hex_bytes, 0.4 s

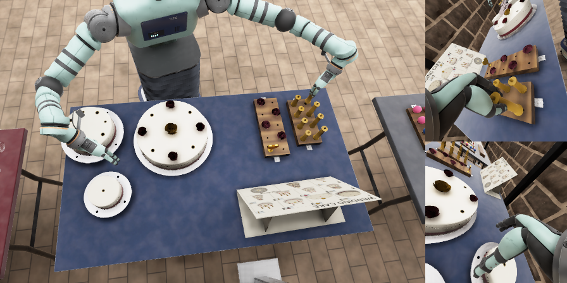R -338 922 341, 7 99 10, 85 0 -53, 81, tips 13 -10 103, 18 89 104, 3 90 105. L 498 987 676, 0 100 0, 62 0 78, 13, tips 13 -26 105, 18 -52 106, 4 -51 106. Base. Camera 1117, 4 92 39, 100 -5 0

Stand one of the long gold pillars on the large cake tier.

8008008008008008000008008008008008008008008008008B36BA4167F97FB7E6FE88087DA7F47F78227F5800800800800800800
